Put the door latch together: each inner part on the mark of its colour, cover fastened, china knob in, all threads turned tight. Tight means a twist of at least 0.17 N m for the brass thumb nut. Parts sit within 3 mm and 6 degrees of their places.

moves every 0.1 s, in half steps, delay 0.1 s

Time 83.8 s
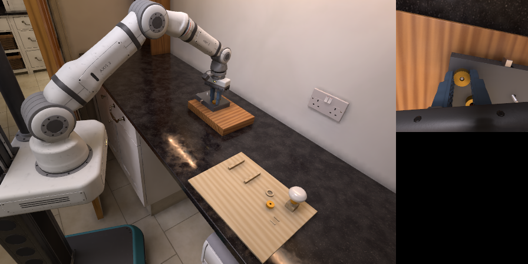C537 R529642492500600500422500563022e464544438

hold
hold
R500496500
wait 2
R500496500500500500510
R500496500500500500509
hold
R498498499
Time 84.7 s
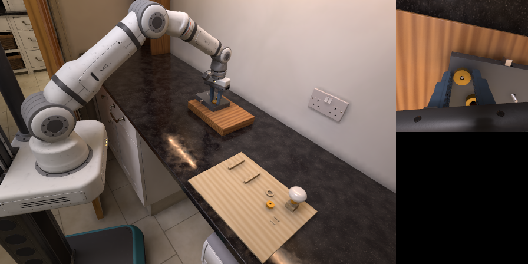C537 R529642492500600500422500563032e464544438

R498500499500476500500
R498500499500432500500
R500500500500398500500
R500500500500386500500
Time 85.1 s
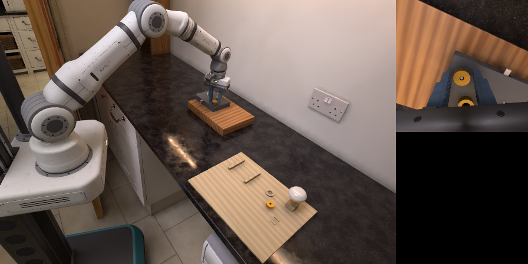C537 R529642491500600500407500536031e464543438

R500500500500384500500
R500500500500384500500
R500498500500384500500
R500500500500386500500
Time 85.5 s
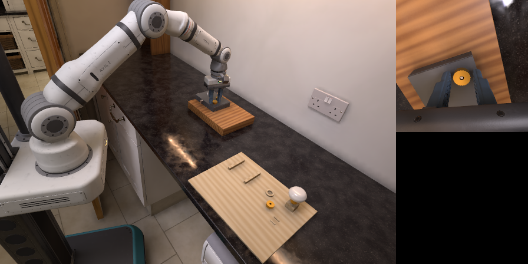C537 R529642492501600500411501454031e464543438

R500500500500386500500
R498500499500384500500
R500498500498384499500
R500498500498384499500
